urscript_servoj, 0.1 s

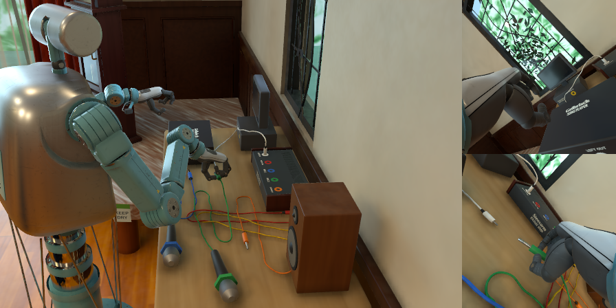R joints 28 14 -38 112 -16 -99 53, 498 -165 60, 9 -12 -99, 92 -36 13, 1, tips 18 34 105, 18 57 108, 7 43 65. L joints 12 33 -7 126 20 -43 16, 545 232 193, 64 -17 -75, -72 19 -67, 14, tips 17 -27 106, 17 -67 108, 6 -43 74. Torso joints 303. Base. Camera -312 -1253 862, 55 70 -46, 79 -62 1
servoj([0.4960, 0.2520, -0.6674, 1.9568, -0.2755, -1.7314, 0.9214]) # right
rq_move(252) # right
set_thumb([0.018, 0.034, 0.105]) # right
set_index([0.018, 0.057, 0.108]) # right
set_middle([0.007, 0.043, 0.065]) # right
servoj([0.2137, 0.5735, -0.1306, 2.1920, 0.3512, -0.7502, 0.2869]) # left
rq_move(219) # left
set_thumb([0.017, -0.027, 0.106]) # left
set_index([0.017, -0.067, 0.108]) # left
set_middle([0.006, -0.043, 0.074]) # left
set_torso([0.303])
set_base([0.000, 0.000, 0.0000])

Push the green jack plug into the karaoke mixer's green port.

servoj([0.6106, 0.2946, -0.7619, 1.9419, -0.2940, -1.7754, 0.7725]) # right
rq_move(255) # right
set_thumb([0.021, 0.053, 0.095]) # right
set_index([0.023, 0.039, 0.096]) # right
set_middle([0.007, 0.044, 0.063]) # right
servoj([0.2131, 0.5726, -0.1313, 2.1908, 0.3507, -0.7487, 0.2864]) # left
set_index([0.018, -0.067, 0.108]) # left
set_base([0.000, 0.000, 0.0002])
